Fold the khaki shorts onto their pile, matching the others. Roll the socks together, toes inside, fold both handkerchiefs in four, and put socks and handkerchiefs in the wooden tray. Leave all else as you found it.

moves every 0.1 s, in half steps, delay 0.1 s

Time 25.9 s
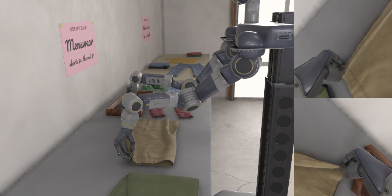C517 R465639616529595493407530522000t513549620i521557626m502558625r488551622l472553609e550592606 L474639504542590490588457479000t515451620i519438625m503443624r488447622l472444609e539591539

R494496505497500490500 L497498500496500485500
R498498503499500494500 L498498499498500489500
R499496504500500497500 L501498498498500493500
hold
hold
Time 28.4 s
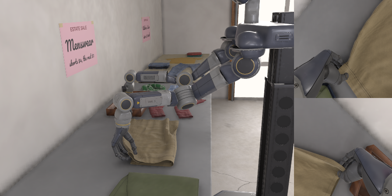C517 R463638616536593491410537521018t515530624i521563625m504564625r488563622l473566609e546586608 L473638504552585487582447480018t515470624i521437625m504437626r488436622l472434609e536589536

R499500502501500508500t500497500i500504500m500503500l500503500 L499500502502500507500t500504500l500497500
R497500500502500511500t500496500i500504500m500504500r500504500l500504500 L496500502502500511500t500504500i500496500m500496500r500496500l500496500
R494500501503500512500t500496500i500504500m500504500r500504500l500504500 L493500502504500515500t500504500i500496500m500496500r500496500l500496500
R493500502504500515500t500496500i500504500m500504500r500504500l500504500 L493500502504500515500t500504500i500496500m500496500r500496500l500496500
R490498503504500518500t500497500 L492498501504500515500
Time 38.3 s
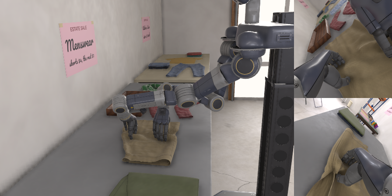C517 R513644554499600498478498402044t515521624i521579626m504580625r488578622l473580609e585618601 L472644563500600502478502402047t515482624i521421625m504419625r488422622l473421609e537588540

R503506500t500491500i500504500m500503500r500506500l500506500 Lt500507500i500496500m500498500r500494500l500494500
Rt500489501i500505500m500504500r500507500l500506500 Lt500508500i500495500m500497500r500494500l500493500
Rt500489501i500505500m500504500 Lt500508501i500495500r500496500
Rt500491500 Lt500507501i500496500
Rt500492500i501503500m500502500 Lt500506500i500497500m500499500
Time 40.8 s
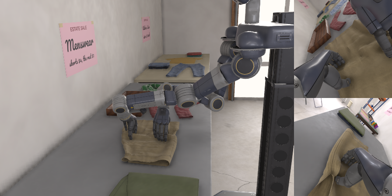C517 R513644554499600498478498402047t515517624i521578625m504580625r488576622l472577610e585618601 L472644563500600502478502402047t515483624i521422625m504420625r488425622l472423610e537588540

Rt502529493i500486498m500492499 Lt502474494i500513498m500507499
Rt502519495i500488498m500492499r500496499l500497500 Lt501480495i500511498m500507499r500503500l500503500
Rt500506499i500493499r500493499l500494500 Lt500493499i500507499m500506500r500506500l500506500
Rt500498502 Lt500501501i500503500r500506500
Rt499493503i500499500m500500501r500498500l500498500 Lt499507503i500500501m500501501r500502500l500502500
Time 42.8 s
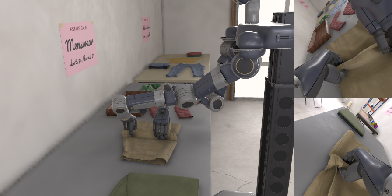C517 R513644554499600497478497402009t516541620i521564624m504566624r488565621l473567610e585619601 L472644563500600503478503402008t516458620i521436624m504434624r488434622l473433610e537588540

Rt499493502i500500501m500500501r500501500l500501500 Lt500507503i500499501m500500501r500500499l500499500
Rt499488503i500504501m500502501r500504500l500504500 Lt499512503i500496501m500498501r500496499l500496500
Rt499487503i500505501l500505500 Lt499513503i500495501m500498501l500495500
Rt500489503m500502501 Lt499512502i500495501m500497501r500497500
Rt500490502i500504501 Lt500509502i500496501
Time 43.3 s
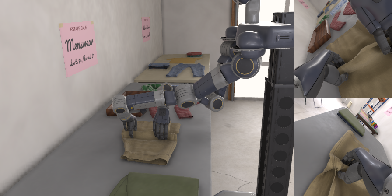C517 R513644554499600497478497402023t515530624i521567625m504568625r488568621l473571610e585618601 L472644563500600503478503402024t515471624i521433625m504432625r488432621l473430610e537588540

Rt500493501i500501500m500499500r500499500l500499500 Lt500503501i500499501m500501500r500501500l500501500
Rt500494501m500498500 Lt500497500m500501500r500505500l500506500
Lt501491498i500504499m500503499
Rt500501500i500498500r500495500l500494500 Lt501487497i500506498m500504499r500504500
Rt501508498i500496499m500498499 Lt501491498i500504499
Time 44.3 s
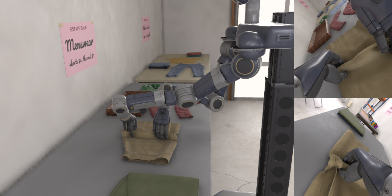C517 R513644554499600498478497402008t516540621i521562624m504563624r488562621l472564610e585618601 L472644563500600503478503402010t515462622i521438624m504436624r488438621l472437610e537588540

Rt503524488i499483494m500492497r500497500l500497500 Lt502483493i500510497m500506498
Rt503523489m501492497r500496500l500497500 Lt502482493i499511497r500502500
Rt504525487i500482493m501491497 Lt503475487i499516494m501508497l500501500
Rl500498500 Lt503474487m501509497r500502500l500501500
Rt505531482i500478491m500489496 Lt505468482i499520492m501511496r500502500l500502500
Rt505532482i499477491r500497499 Lt505468481i499521491
Rt505533480i498476490m500488495l500499499 Lt505466479i500523490m500512495r500503500
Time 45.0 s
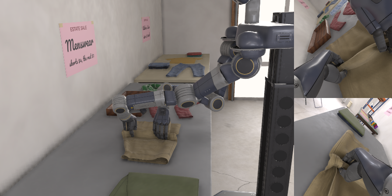C517 R513644554499600497478497402005t516541621i522561625m504562624r487560622l472560610e585618601 L472644563500600503478503402005t516459622i520439624m504438624r487440622l472440610e537588540

Rt505533480r500496499l500498499 Lt505465478m500513495l500501500
Rt506533480i501475489m501487495 Li498524490
Lt503464478i492522491r500503499l500502500
Rt505534480i498474489r501496499 Lm501513495
Rl501498500 Li501525489
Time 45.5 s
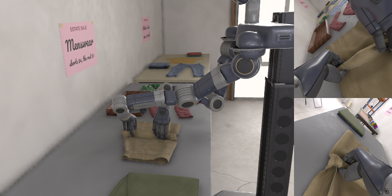C517 R513644554499600497478497402004t516542621i521562625m504561625r487559622l472559609e585618601 L472644563500600503478503402004t515458622i519439625m503440624r487442622l472442610e537588540

Rt505534479r500495499 Lt505464478i499526489m502513495r500503500
Rt506535479i500473488m501487494 Ll500501500
hold
Rr502492497l500499500 Lt504463477m501514494r501503499
hold
Rr501492497 Li497526488
Rl500499500 Ll500501500
R504502501e502498491 L504504498
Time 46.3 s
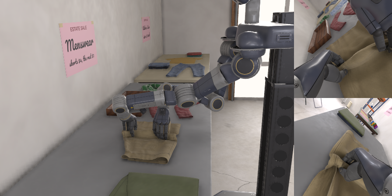C517 R513644554499600497478497402004t516542621i521562626m504560625r487557622l472557609e585618601 L472644564500600503478503402004t518458622i523439625m505440625r488444623l472444610e537588540

R504498501r501492497 L504500498
R503490500 L503490500
R502478501m501487494 L503478500
R502468501 L503468500
R503460500 L503460500e496484512
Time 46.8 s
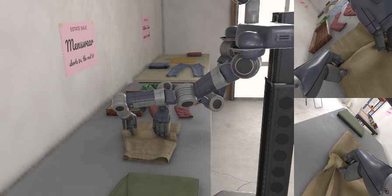C517 R513640554499600498478498402004t517542622i521562626m504560625r487556622l472556609e584618600 L472640563501600503478503402003t518458622i524439626m505441625r488444622l472444610e538588540

R503456500 L503456500
R503456500t505536478r501493497 L503456500
R500456500 L502456501
R500458500l500499500 L502458501
R503458500 L503458500
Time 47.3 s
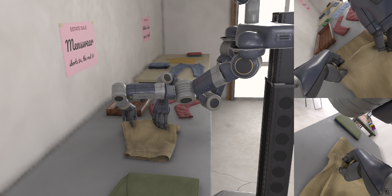C517 R513629554499600498478498402004t517542622i521562626m505559625r487556622l472556609e580616598 L472629563500600503478503402003t518458622i524439626m505441625r488444622l472444610e537585544

R503458500i499472487 L503456500
R503456500 L503456500
R502456501 L501458498
R502458501 L500458500
R503458500 L503458500
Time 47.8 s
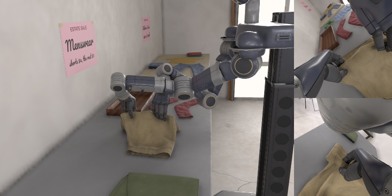C517 R513617554499600498478497402003t517542622i519562626m505559625r487555622l472555609e575613597 L472617563500600503478503402003t518458622i524439626m505441625r488444622l472444610e536581545

R503458500 L503458500
R503458500 L502458501
R503458500 L503458500e491474506
R503456500 L503456500
R503456500 L502458501
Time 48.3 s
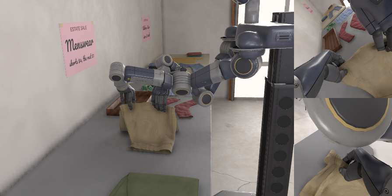C517 R513606554499600498478498402003t517542622i519562626m505559625r487555622l472555609e569609595 L472606563500600503478503402003t518458622i524439626m505441625r488444622l472445610e534575547

R502458501 L503458500
R502458501 L503458500
R503456500 L503456500e493462510
R503460500 L503460500e494448518
R503464500e476482512 L503464502e499446519
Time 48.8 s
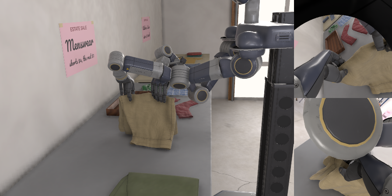C517 R513593554499600498478498402003t517542622i519562626m505559625r487555622l472555609e561602592 L472593563500600503478503402003t518458622i524439626m505441625r488444622l472445610e533565550

R503472500e478486523 L503472502e499456512
R502482501e485490517 L502480501e498472506
R503490500e491494508 L503488500e497486500
R503494500
hold
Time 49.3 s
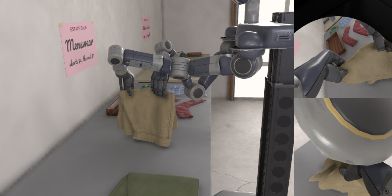C517 R513589554500600498478498402003t517542622i519562626m505559625r487555622l472555609e558600596 L472589563501600503478503402003t518458622i524439626m505441625r488444622l472445610e533559552

hold
hold
hold
R503490500e500492500 L503490500e496490495
R503476500e500476500 L503476500e496474495
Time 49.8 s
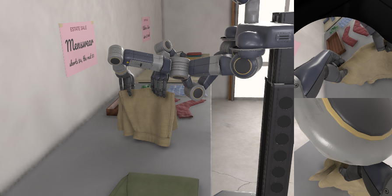C517 R513589554500600498478498402003t517542622i519562626m505559625r487555622l472555609e557599596 L472589563501600503478503402003t518458622i524439626m505441625r488444622l472445610e533559552

R503460500e499462502 L503460500e496460495
R504452501e497454500 L503450500e496454495
R504448501e496452499 L503448500e496452495
R503454500e497456500 L502454501e496454495
R503466500e503464502 L502468501e498462496
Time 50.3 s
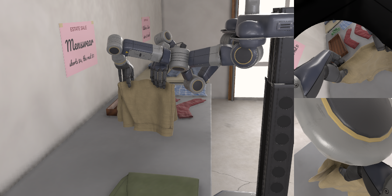C517 R513577554499600498478497402003t517542622i519562626m505559625r487555622l472555609e557589595 L472577563500600503478503402003t518458622i524439626m505441625r488444622l472445610e533549552

R502484501e503480502 L503484500
hold
hold
hold
hold
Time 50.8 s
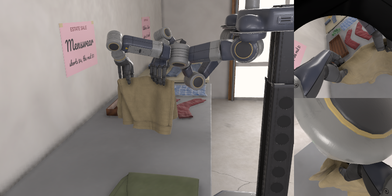C517 R513574554500600498478498402003t517542622i519562626m505559625r487555622l472555609e558585596 L472574563501600503478503402003t518458622i524439626m505441625r488444622l472445610e533544552

hold
hold
hold
hold
hold
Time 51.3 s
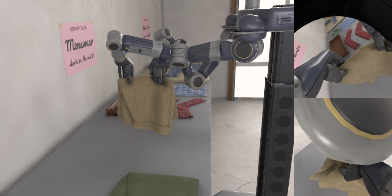C517 R513574554500600498478498402003t517542622i519562626m505559625r487555622l472555609e558585596 L472574563500600503478503402003t518458622i524439626m505441625r488444622l472445610e533544552

hold
hold
hold
hold
hold
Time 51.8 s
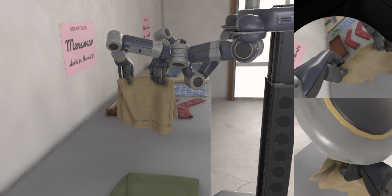C517 R513574554500600498478498402003t517542622i519562626m505559625r487555622l472555609e558585596 L472574563500600503478503402003t518458622i524439626m505441625r488444622l472445610e533544552

hold
hold
hold
hold
hold
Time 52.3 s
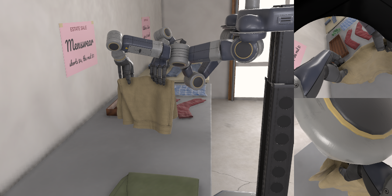C517 R513574554500600498478498402003t517542622i519562626m505559625r487555622l472555609e558585596 L472574563500600503478503402003t518458622i524439626m505441625r488444622l472445610e533544552

hold
hold
hold
hold
hold
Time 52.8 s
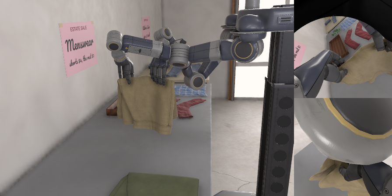C517 R513574554500600498478498402003t517542622i519562626m505559625r487555622l472555609e558585596 L472574563500600503478503402003t518458622i524439626m505441625r488444622l472445610e533544552

hold
hold
hold
hold
hold
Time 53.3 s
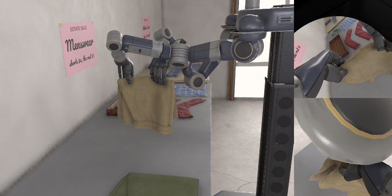C517 R513574554500600498478498402003t517542622i519562626m505559625r487555622l472555609e558585596 L472574563500600503478503402003t518458622i524439626m505441625r488444622l472445610e533544552

hold
hold
hold
hold
hold
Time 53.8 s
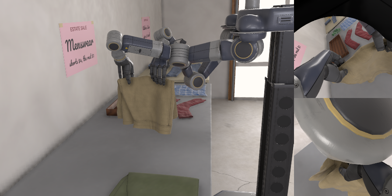C517 R513574554500600498478498402003t517542622i519562626m505559625r487555622l472555609e558585596 L472574563500600503478503402003t518458622i524439626m505441625r488444622l472445610e533544552

hold
hold
hold
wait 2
B500502500
B499507500
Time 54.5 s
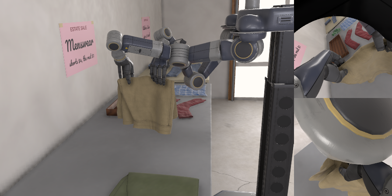C517 R513574554500600498478498402003t517542622i519562626m505559625r487555622l472555609e558585596 L472574563500600503478503402003t518458622i524439626m505441625r488444622l472445610e533544552

B498515500
B497524500
B497531500
B496538501
B495544501
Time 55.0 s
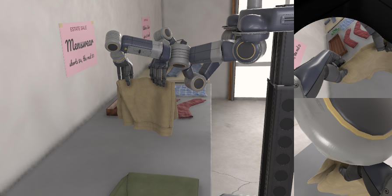C517 R512574545499600497478497402003t517542622i519562626m505559625r487555622l472555609e557585586 L471574554500600502478502402003t518458622i524439626m505441625r488444622l472445610e532544542

B494550500
B494555500
B494559500
B493562501
B493564501
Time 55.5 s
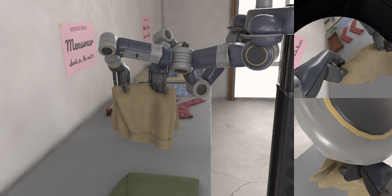C517 R510574516499600497478497402003t517542622i519562626m505559625r487555622l472555609e555585557 L469574525500600502478502402003t518458622i524439626m505441625r488444622l472445610e530544513

B493566500
B493567500
B493566501
B493564501
B493561500
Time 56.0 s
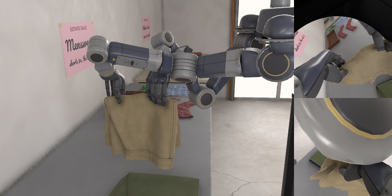C517 R507574478500600498479498402003t517542622i519562626m505559625r487555622l472555609e552585519 L466574487500600503479503402003t518458622i524439626m505441625r488444622l472445610e527544476

B493558500
B494554501
B495549501
B495544500
B496537500
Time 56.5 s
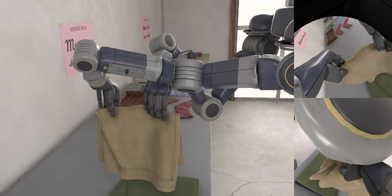C517 R505574445500600498479498402003t517542622i519562626m505559625r487555622l472555609e550584488 L464574454500600503479503402003t518458622i524439626m505441625r488444622l472445610e525544444

B497530500
B497523500
B498515500
B499507500
hold
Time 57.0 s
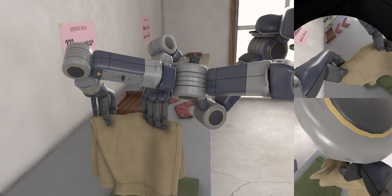C517 R504574430500600498479498402003t517542622i519562626m505559625r487555622l472555609e549585472 L463574439500600503479503402003t518458622i524439626m505441625r488444622l472445610e524544428

hold
hold
hold
hold
hold
